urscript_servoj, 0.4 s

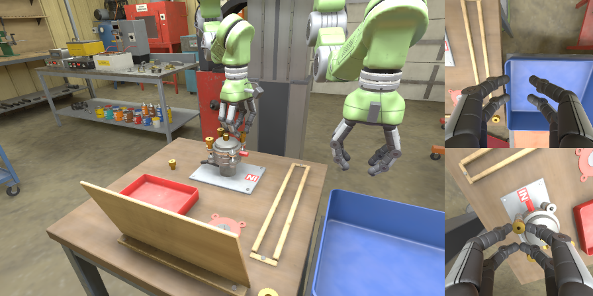R joints -37 -36 89 53 130 134 -171, 370 22 957, 0 0 -100, 93 -37 0, 19, tips 18 -17 147, 18 18 147, -18 8 144, -18 -8 144. L joints 19 -5 55 68 106 164 -4, 482 336 980, 0 0 -100, 0 100 0, 32, tips 18 24 146, 18 -24 146, -18 -24 146, -18 24 146. Torso joints 781. Base. Camera 975 296 1251, -78 -42 -47, -45 89 -5
servoj([-0.6516, -0.6233, 1.5474, 0.9303, 2.2657, 2.3474, -2.9803]) # right
rq_move(217) # right
set_thumb([0.018, -0.017, 0.147]) # right
set_index([0.018, 0.018, 0.147]) # right
set_middle([-0.018, 0.008, 0.144]) # right
set_ring([-0.018, -0.008, 0.144]) # right
servoj([0.3321, -0.0902, 0.9660, 1.1875, 1.8442, 2.8624, -0.0623]) # left
rq_move(191) # left
set_thumb([0.018, 0.024, 0.146]) # left
set_index([0.018, -0.024, 0.146]) # left
set_middle([-0.018, -0.024, 0.146]) # left
set_ring([-0.018, 0.024, 0.146]) # left
set_torso([0.781])
set_base([0.000, 0.000, 0.0000])

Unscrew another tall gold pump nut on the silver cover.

servoj([-0.6910, -0.5534, 1.4025, 1.0778, 2.1645, 2.4923, -2.2041]) # right
rq_move(201) # right
set_thumb([0.018, -0.022, 0.147]) # right
set_index([0.018, 0.022, 0.147]) # right
set_middle([-0.018, 0.012, 0.144]) # right
set_ring([-0.018, -0.012, 0.144]) # right
servoj([0.3322, -0.0981, 0.9964, 1.1674, 1.8311, 2.8764, -0.0755]) # left
set_torso([0.777])
set_base([0.000, 0.000, 0.0001])
